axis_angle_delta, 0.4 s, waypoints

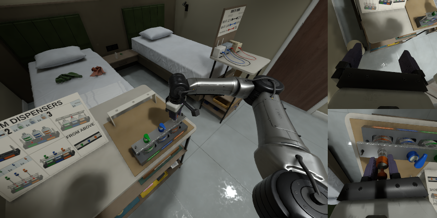R 420 -384 170, 0 0 -100, -11 99 0, 28. L 335 398 327, 61 -48 -63, -57 -82 7, 94. Base. Head -49 47. Camera 212 -60 623, 44 -51 -74, -76 -66 0

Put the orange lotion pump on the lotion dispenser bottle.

right position: 0.1 0.0 -0.9; gripper: 0.0
base: 0.0 0.0 0.0
